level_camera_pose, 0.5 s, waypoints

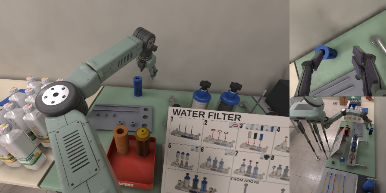R 14 350 679, 7 85 52, 81 25 -53, 70. Base. Camera 544, 0 61 79, 100 0 0
R503588420507585552581525447070 B500500500

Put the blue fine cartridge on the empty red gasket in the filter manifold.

R489595433508577564599500487070
